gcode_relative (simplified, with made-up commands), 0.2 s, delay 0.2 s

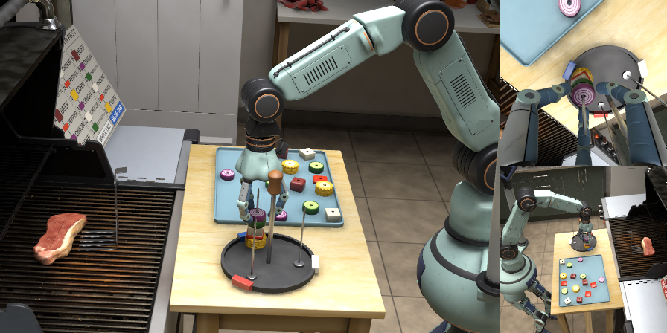R 410 283 1042, -3 3 -100, -72 69 4, 44, tips 0 -30 146, 27 15 147, -26 15 146. Base. Camera 18 1499 1832, 28 -83 -47, -94 -35 6

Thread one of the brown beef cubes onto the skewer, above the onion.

G91 G1 X0.0 Y0.0 Z18.0 A0.0 B0.0 C0.0 S48.6
M100 (thumb) 0.0 -1.3 0.1
M100 (index) 1.9 0.8 0.1
M100 (middle) -1.7 1.1 0.0
